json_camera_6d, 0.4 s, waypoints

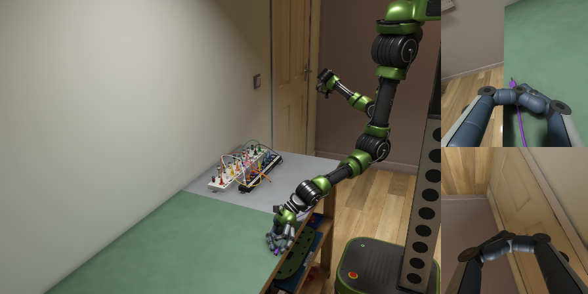R 646 -351 2179, -11 16 98, -98 -21 -7, 0, tips 0 -18 146, 12 -22 97, -12 20 146. L 198 355 1209, -36 78 -51, -70 13 70, 0, tips 0 16 145, 12 21 97, -12 -17 146. Base. Camera 1624, -7 -92 -39
{"right": {"position": [0.646, -0.351, 2.179], "rotation": [-0.191, 0.965, -0.180, -0.976, -0.207, -0.073], "gripper": 0.000, "thumb": [0.000, -0.018, 0.146], "index": [0.012, -0.022, 0.097], "middle": [-0.012, 0.020, 0.146]}, "left": {"position": [0.198, 0.355, 1.209], "rotation": [-0.613, -0.613, -0.499, -0.703, 0.133, 0.699], "gripper": 0.000, "thumb": [0.000, 0.016, 0.145], "index": [0.012, 0.021, 0.097], "middle": [-0.012, -0.017, 0.146]}, "base": [0.000, 0.000, 0.000]}

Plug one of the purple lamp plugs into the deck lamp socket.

{"right": {"position": [0.645, -0.351, 2.178], "rotation": [-0.191, 0.965, -0.180, -0.976, -0.206, -0.073], "gripper": 0.000, "thumb": [0.000, -0.018, 0.146], "index": [0.012, -0.021, 0.097], "middle": [-0.012, 0.020, 0.147]}, "left": {"position": [0.199, 0.359, 1.211], "rotation": [-0.619, -0.606, -0.500, -0.700, 0.136, 0.701], "gripper": 0.000, "thumb": [0.000, 0.000, 0.142], "index": [0.012, 0.021, 0.098], "middle": [-0.012, 0.006, 0.137]}, "base": [0.000, 0.000, 0.000]}
